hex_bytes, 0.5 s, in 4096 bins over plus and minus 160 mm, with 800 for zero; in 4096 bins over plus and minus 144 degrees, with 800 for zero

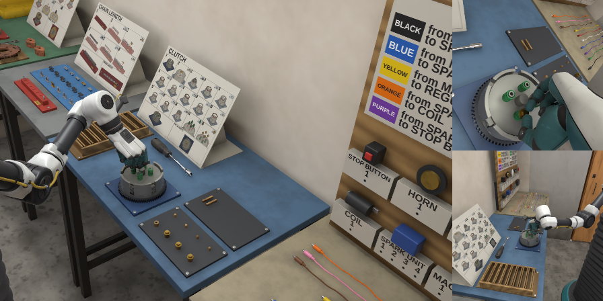R -222 901 1191, -6 100 3, 92 7 -38, 0, tips 16 35 106, 19 55 108, 7 45 63, -10 42 56, -22 41 51. Base. Camera 1852, 4 57 82, 100 -7 0

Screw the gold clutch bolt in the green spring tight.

8068017FE7FF801806EDD7F879E8197EC8798138007FD8318017F081D800800800800800800
